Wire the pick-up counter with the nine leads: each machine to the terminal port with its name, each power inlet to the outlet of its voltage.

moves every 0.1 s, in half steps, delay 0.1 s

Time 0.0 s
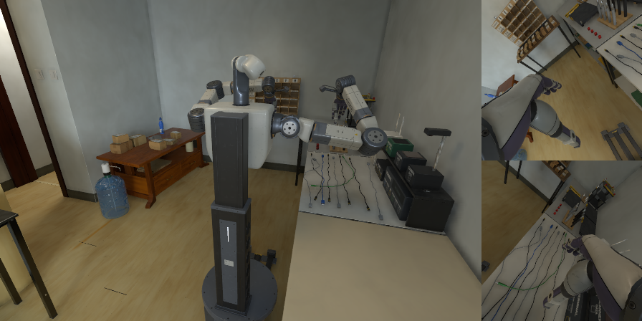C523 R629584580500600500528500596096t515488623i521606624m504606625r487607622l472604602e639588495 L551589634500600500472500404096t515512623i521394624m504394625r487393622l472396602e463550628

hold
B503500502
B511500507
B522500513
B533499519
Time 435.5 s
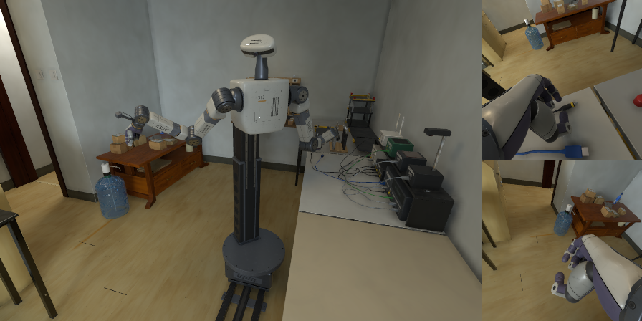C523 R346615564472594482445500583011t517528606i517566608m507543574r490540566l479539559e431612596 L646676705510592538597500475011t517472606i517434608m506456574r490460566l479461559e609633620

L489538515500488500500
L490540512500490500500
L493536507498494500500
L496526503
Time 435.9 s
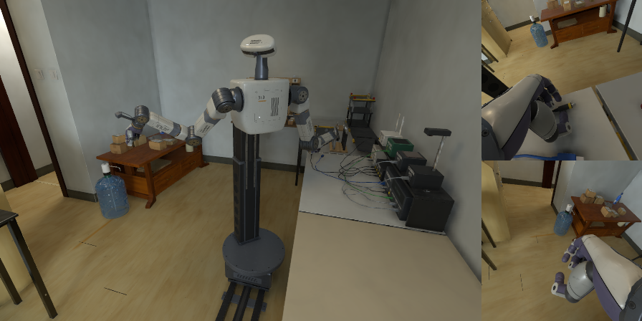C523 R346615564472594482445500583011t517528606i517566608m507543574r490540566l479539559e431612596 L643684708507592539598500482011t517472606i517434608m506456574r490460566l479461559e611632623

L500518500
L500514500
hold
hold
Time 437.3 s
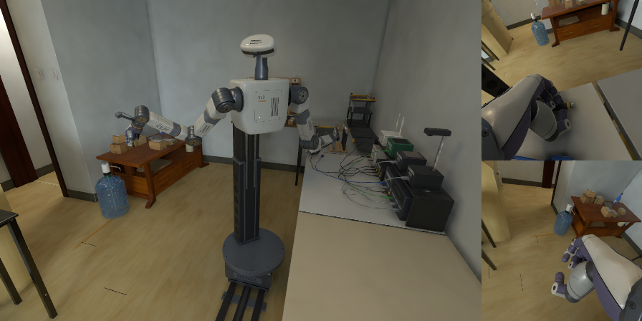C523 R346615564472594482445500583011t517528606i517566608m507543574r490540566l479539559e431612596 L643688708507592538598500482002t518467606i519443608m506456574r490460566l479461559e611631624

Lt503478485i505521484m500500497r500500497l501500497
Lt505471477i507527475
Li506527477m500500497r500500497l501499497
L498498500t503473480i506526479m500500497r500500497l501500498
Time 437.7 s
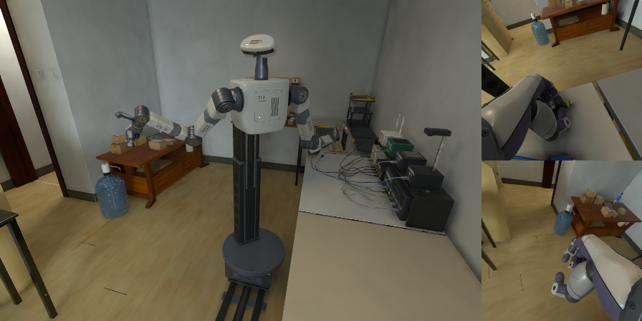C523 R346615564472594482445500583011t517528606i517566608m507543574r490540566l479539559e431612596 L643688708507592538598500482000t518464605i519444607m507456571r490460563l479461557e611631624

L500494500t503475482m500500497l500500498
L500484500t502477484i506525482m500500497r500500497l500500498
L500474500t502481487i505522485m500500497l500500498
L500468500t501485491i504518489m500500497r500499497l500499498
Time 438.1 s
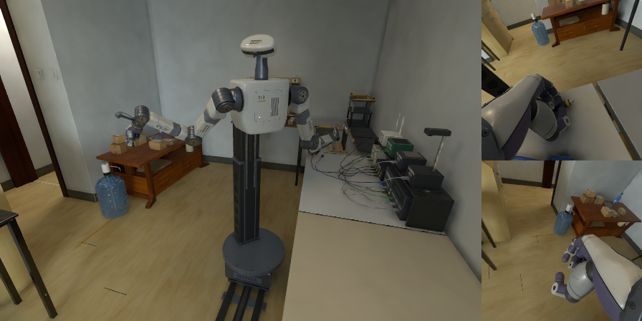C523 R346615564472594482445500583011t517528606i517566608m507543574r490540566l479539559e431612596 L643687708507592538598500482000t519463605i519443607m507456568r490460560l479460554e611632624

L500466500t500488493i503515491m500500497r500499497l500499498
L502476500t500487492m500500497l500499498
hold
Lm500499498r499499499l500499499
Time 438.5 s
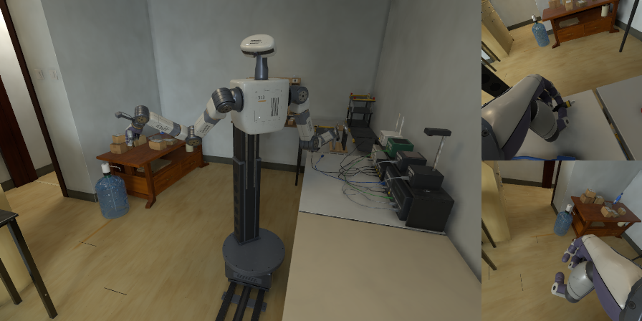C523 R346615564472594482445500583011t517528606i517566608m507543574r490540566l479539559e431612596 L643680708507592538598500482000t518464606i519444608m507456564r491459557l479459552e611632623

L500500500
hold
L501490496500502500500r500498500
L504472489500510500500e484508491
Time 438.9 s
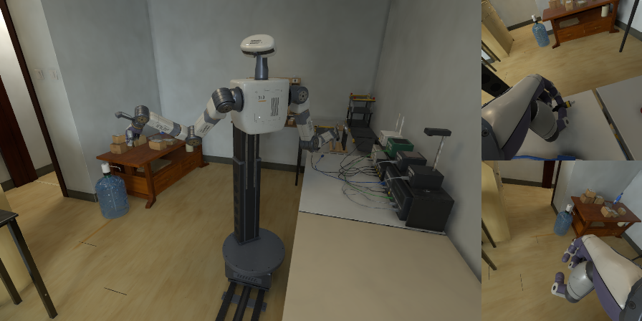C523 R346615564472594482445500583011t517528606i517566608m507543574r490540566l479539559e431612596 L643680708507592538598500482000t518464606i519444608m507455562r490459556l478458551e611632623

L506444478500518500500
L507418466498528500500
L514406456496534501500t501484490i503517489
L519410451496538503500t502481488i504519487m500500501
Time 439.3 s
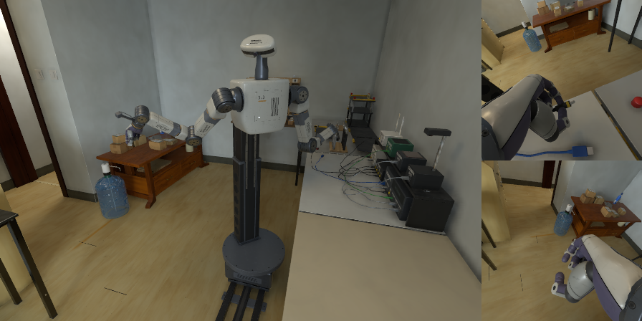C523 R346615564472594482445500583011t517528606i517566608m507543574r490540566l479539559e431612596 L645667703512593536595500467000t518464606i519444608m507455562r490457556l478458551e607634619

L526424450496538503500t503478485i505522483
L536436446496540503500t503476482i506524481e492506469
L539442443498540502500t504473479i507526478e510502451
L539446441498540502500t504471476i507528475e524496436
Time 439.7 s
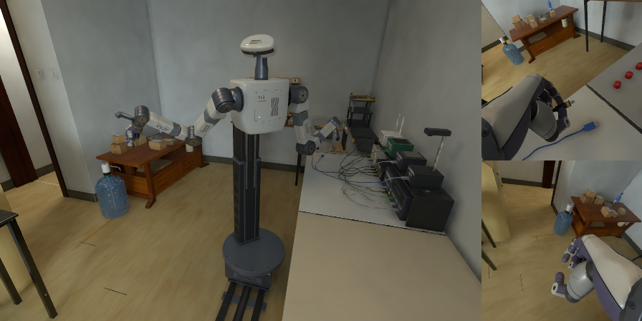C523 R346615564472594482445500583011t517528606i517566608m507543574r490540566l479539559e431612596 L651652692520594529582500443000t518464605i519444607m507455563r490457556l478458551e603636613

L539446441496538503500t503474480i506526478m500500499e531490432
L541444443496540503500t503477483i506524481r500499499e535486434
L542444444498540502500t502481487i505521485m500499498r500499498l500499499e530488445
L541450443498540502500t501485490i504518488m500499498
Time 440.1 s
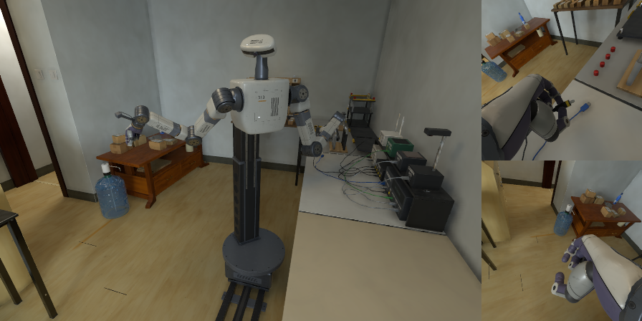C523 R346615564472594482445500583011t517528606i517566608m507543574r490540566l479539559e431612596 L660641679525595521563500422000t519463605i519444607m507455562r490457556l478458551e609634600

L544458438498540502500t500487492i503515490m500499499
L548472433498540502500m500500501
L551484430499540504500
L555490428499540504500r500500501l500501501e493500487
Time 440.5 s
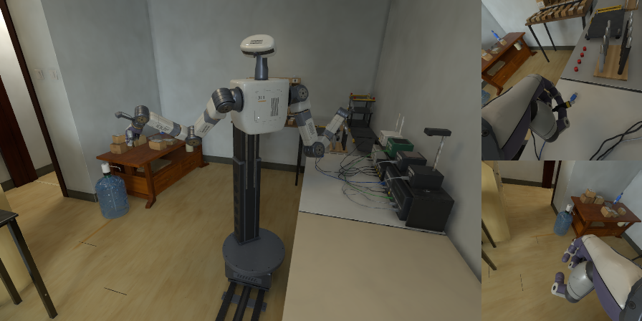C523 R346615564472594482445500583011t517528606i517566608m507543574r490540566l479539559e431612596 L669633666528595512539501408000t518464606i519444607m507454561r490456554l478457550e611633594

L555494428498540502500e494500491
L557494427498540502500e498498488
L555494428498540502500e502496487
L556494425499540504500i502515491l501500500e506496491
